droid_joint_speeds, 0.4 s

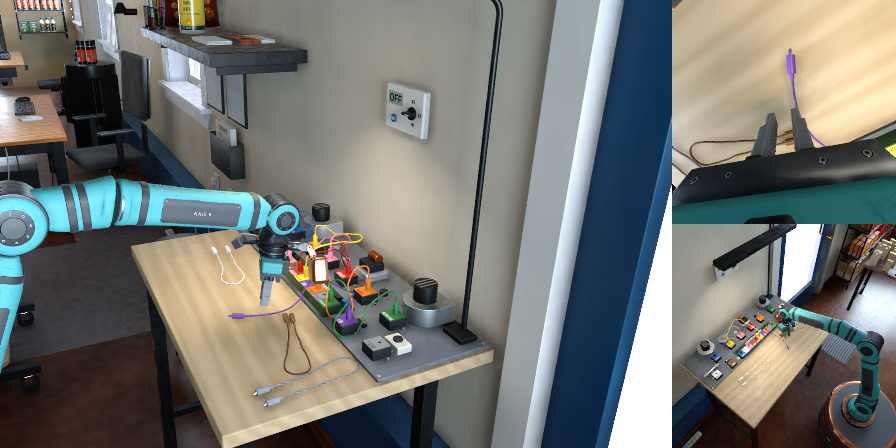R joints 19 16 88 3 85 21, 741 -217 68, -13 11 -99, 65 76 0, 20. Camera -128 -1201 802, 70 61 -38, 66 -75 2

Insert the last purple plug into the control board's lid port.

[-0.02, 0.03, 0.09, 0.23, 0.19, 0.23, 0.81]
